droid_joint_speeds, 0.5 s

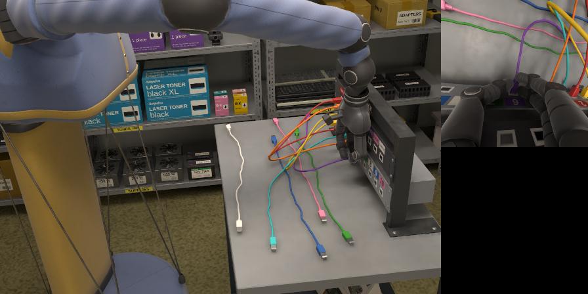R joints 101 26 -118 85 -58 18 36, 867 -97 81, -2 19 -98, -44 88 18, 5, tips 0 -14 175, 15 12 177, -15 16 179. Torso joints 777. Base. Camera 883 -1335 802, -26 83 -49, 96 25 -7

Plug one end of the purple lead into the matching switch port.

[-0.01, 0.01, 0.01, 0.00, 0.05, -0.07, 0.00, 1.00, 0.000, 0.000, 0.000, 0.000, 0.000, 0.000, 0.000, 0.000, 0.000, 0.000, 0.000, 0.000, 0.000]
